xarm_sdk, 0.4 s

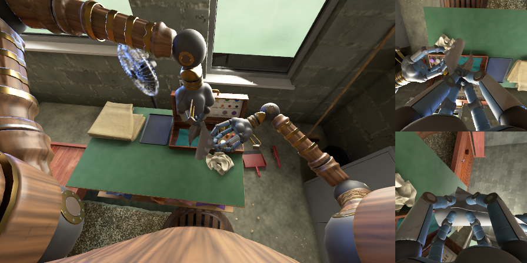R 448 -61 1062, -43 82 -38, 50 56 66, 41, tips 0 -31 179, 30 0 179, 0 30 179, -30 0 179. L 461 29 1223, 0 -6 -100, -71 71 -4, 0, tips 0 10 180, 11 4 184, 1 -9 183, -10 -1 183. Camera 104 2 1708, 53 4 -85, 7 -100 0
right.set_servo_cartesian([447.6, -61.4, 1061.9, 119.8, -40.9, -172.7])
right.set_gripper_position(180)
right.move_thumb(0.0, -30.6, 178.8)
right.move_index(30.3, -0.2, 178.5)
right.move_middle(-0.1, 30.3, 178.7)
right.move_ring(-30.4, -0.4, 179.2)
left.set_servo_cartesian([460.5, 29.3, 1222.8, -177.7, -2.6, -135.0])
left.set_gripper_position(0)
left.move_thumb(0.0, 10.0, 180.5)
left.move_index(11.4, 3.9, 184.2)
left.move_middle(0.6, -8.7, 183.2)
left.move_ring(-10.1, -1.2, 183.1)

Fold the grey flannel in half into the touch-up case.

right.set_servo_cartesian([440.8, -51.9, 1056.8, 119.8, -40.9, -172.7])
right.move_thumb(0.0, -30.3, 178.8)
right.move_middle(-0.1, 29.7, 178.7)
right.move_ring(-30.0, -0.4, 179.3)
left.set_servo_cartesian([460.5, 29.1, 1222.7, -177.7, -2.6, -135.0])
left.move_thumb(0.0, -18.3, 161.3)
left.move_index(-35.8, 0.4, 152.2)
left.move_middle(0.4, 36.5, 151.6)
left.move_ring(33.3, 0.2, 151.7)
